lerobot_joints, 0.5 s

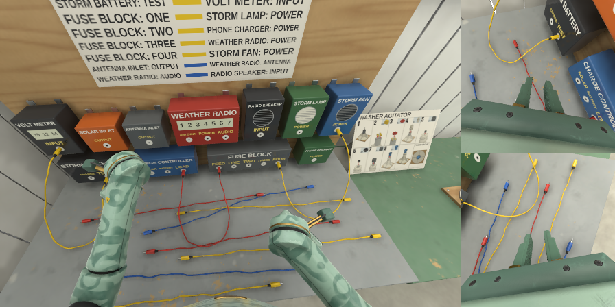R joints -2 15 -38 126 28 -144 139, 313 -210 926, 36 -46 -82, -79 -61 0, 23. L joints 10 6 -6 117 25 -139 111, 412 338 980, 25 52 -82, 90 -43 0, 23. Torso joints 440. Base. Head 0 47. Camera 115 1 1477, 68 0 -74, 0 -100 0
{"right_j1.pos": -2.2, "right_j2.pos": 14.9, "right_j3.pos": -38.5, "right_j4.pos": 125.9, "right_j5.pos": 28.0, "right_j6.pos": -144.3, "right_j7.pos": 138.5, "right_grip.pos": 21, "left_j1.pos": 10.2, "left_j2.pos": 5.5, "left_j3.pos": -6.4, "left_j4.pos": 117.0, "left_j5.pos": 24.9, "left_j6.pos": -139.3, "left_j7.pos": 111.1, "left_grip.pos": 21, "t1.pos": 440.1, "forward.pos": 0.0, "left.pos": 0.0, "turn_left.pos": 0.0, "pan.pos": 0.0, "tilt.pos": 47.3}

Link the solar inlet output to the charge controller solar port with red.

{"right_j1.pos": -2.2, "right_j2.pos": 15.0, "right_j3.pos": -38.4, "right_j4.pos": 125.9, "right_j5.pos": 28.1, "right_j6.pos": -144.1, "right_j7.pos": 138.5, "right_grip.pos": 21, "left_j1.pos": 10.3, "left_j2.pos": 5.4, "left_j3.pos": -6.5, "left_j4.pos": 117.0, "left_j5.pos": 24.8, "left_j6.pos": -139.4, "left_j7.pos": 111.1, "left_grip.pos": 21, "t1.pos": 440.1, "forward.pos": -10.6, "left.pos": 75.9, "turn_left.pos": 5.6, "pan.pos": 0.0, "tilt.pos": 47.3}
